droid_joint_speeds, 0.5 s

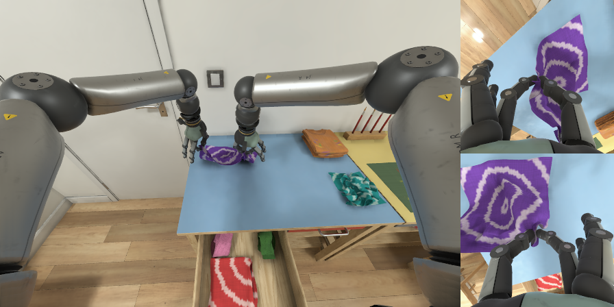R joints 114 15 -115 89 -71 7 -93, 625 -82 957, 27 -7 -96, -24 -97 0, 0, tips 0 -13 145, 23 78 145, 0 4 147, -23 77 145. L joints 108 17 -112 72 -72 15 -74, 674 119 948, 16 -4 -99, 75 -64 15, 0, tips 0 9 145, 23 -78 145, 0 -5 148, -23 -78 145. Torso joints 680. Base. Camera 139 -2 1411, 72 -2 -69, -3 -100 0

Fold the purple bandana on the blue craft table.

[0.35, 0.00, -0.04, 0.31, -0.02, 0.31, 0.39, 1.00, 0.000, -0.017, 0.012, 0.000, -0.005, 0.000, 0.000, 0.022, 0.022, 0.000, -0.001, 0.001, 0.32, 0.09, -0.12, 0.33, 0.02, 0.22, 0.20, 1.00, 0.000, 0.000, 0.000, 0.000, 0.000, 0.000, 0.000, 0.000, 0.000, 0.000, 0.000, 0.000, 0.002, 0.000, 0.000, 0.000]
